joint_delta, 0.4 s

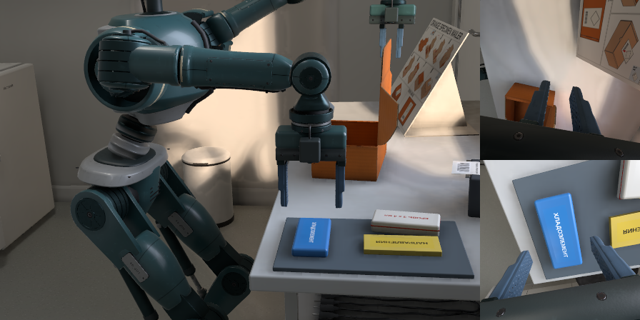R joints 115 62 -121 77 -76 85 -87, 495 -454 914, -1 0 -100, 99 14 -1, 78. L joints 121 32 -118 61 -56 93 -66, 563 248 1049, -3 -12 -99, 100 0 -3, 28. Torso joints 312. Base. Camera 693 -1413 1296, -30 90 -30, 95 30 -5

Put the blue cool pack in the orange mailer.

R496500500501496495502497 L500499500500499500499500 B500500500
